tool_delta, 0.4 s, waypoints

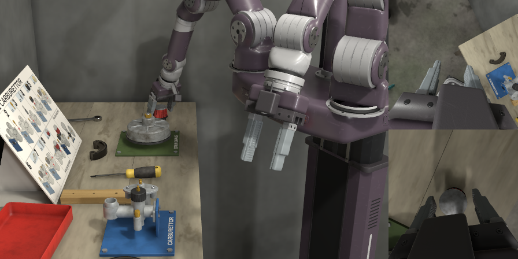R -121 722 1917, -24 91 34, 81 0 59, 74. L 119 429 896, -26 91 -33, -79 0 61, 49. Base. Camera 1583, 0 39 92, 100 0 0

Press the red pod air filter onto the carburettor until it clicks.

R500500500500500500451 L500500500500500500500 B500501500
